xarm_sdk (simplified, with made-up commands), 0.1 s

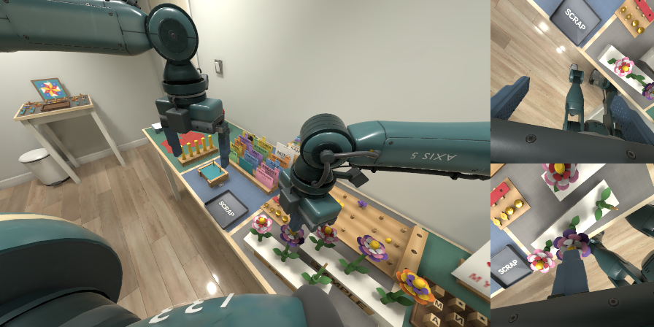R 333 -7 225, 0 0 -100, -77 -64 0, 0. L 353 222 341, 0 0 -100, 0 -100 0, 110. Base. Camera 110 29 550, 74 27 -62, 34 -94 0
right.set_servo_cartesian([332.6, -6.6, 225.4, 179.8, -0.1, -50.4])
right.set_gripper_position(0)
left.set_servo_cartesian([352.9, 222.0, 340.5, 180.0, 0.0, 0.1])
left.set_gripper_position(850)
base.move(0.0, 0.0, 0.0)

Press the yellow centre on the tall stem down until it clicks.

right.set_servo_cartesian([332.6, -6.6, 223.9, 179.8, -0.1, -50.4])
right.set_gripper_position(2)
left.set_servo_cartesian([352.9, 222.1, 340.3, 180.0, 0.0, 0.1])
base.move(0.0, 0.2, 0.0)
